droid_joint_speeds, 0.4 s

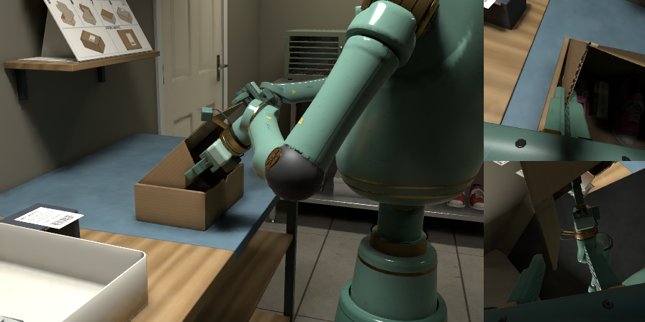R joints 22 48 -40 100 156 -60 53, 403 -114 238, 9 100 -4, -66 3 -75, 52. L joints 29 29 -63 115 19 -92 99, 460 104 130, 76 -4 -64, 1 -100 7, 3. Torso joints 448. Base. Camera 26 1142 487, 28 -92 -28, -96 -29 1

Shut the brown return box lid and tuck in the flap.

[0.09, -0.10, 0.09, -0.16, -0.03, -0.17, 0.21, 0.53, 0.00, 0.00, 0.00, -0.01, -0.01, 0.01, 0.00, 0.97, 0.002, 0.000, 0.000, 0.000]
